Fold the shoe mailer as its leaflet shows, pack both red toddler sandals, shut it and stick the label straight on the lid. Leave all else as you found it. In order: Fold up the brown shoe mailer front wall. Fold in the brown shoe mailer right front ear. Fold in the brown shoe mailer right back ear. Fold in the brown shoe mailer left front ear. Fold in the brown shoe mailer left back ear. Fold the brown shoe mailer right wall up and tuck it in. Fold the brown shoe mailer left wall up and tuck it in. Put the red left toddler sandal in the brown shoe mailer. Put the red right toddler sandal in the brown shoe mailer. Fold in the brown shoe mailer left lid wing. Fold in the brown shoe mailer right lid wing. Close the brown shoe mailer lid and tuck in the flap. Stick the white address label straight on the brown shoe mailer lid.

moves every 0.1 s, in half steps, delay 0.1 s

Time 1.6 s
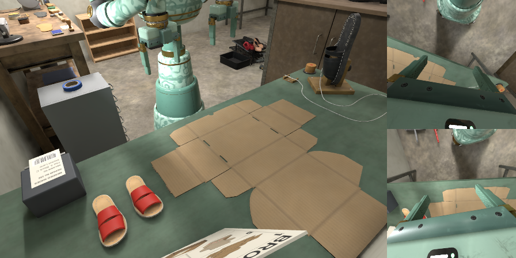C539 R472576426500600500572499569110e417542467 L527573478500600500572500570110e562521540

hold
B501499499
B505496497
B509493495
B514490492
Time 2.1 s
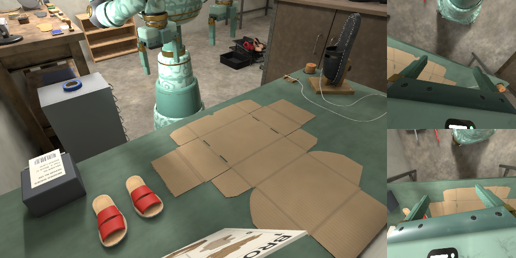C539 R471575424500600500573500568110e417542466 L527573476500600500572500569110e562521539

B518486489
B521483487
B524481485
B527479483
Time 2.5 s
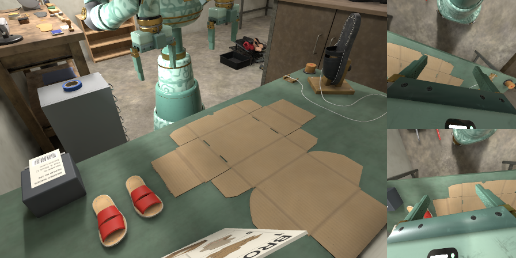C539 R468576414500600500575500566110e415542459 L525573463500600500574500567110e563521527

R500500500 B528478482
B529477482
B530477482
B529478483
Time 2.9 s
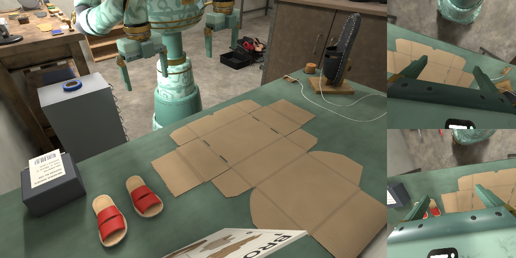C539 R462576398500600500579499562110e412542446 L522573444500600500578500563110e563521506

B527479483
B525480484
B523482486
B520484488
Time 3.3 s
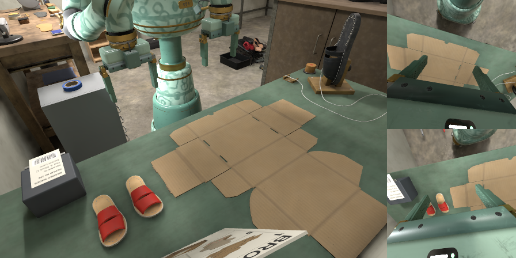C539 R456576383500600500582499558110e409542434 L519573426500600500581500559110e562521486

L500498502 B516487490
B512491493
B508495496
hold
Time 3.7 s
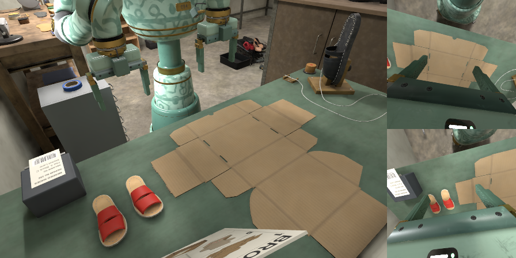C539 R453576375501600500583499555110e406542426 L516573417500600501583500556110e561521473

hold
hold
hold
hold
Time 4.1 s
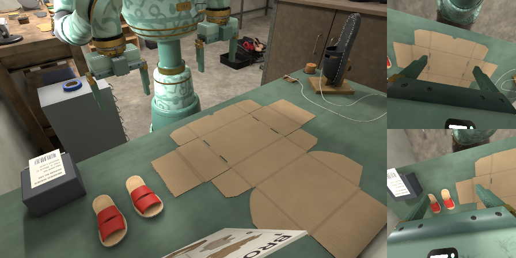C539 R453576375500600500583499555110e406542426 L516573417500600500583500556110e562521472

hold
hold
hold
hold
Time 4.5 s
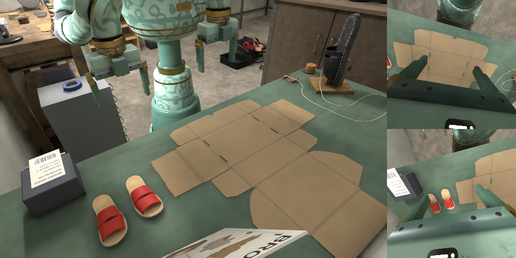C539 R453576375500600500583499555110e406542426 L516573417500600500583500556110e562521472

R500498500e497504494 L500498500e502502498
Re491508489 Le505506495
Re488512482 Le509510493
R500496500e484514478 Le509512491
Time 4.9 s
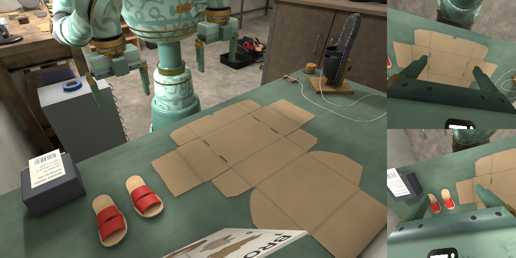C539 R453576375500600500583500555110e405543425 L516573417500600500583500556110e562521472

Re483514472 Le511514489
Re481516470 Le514516485
Re480518465 Le514516484
Re480516463 Le514516482
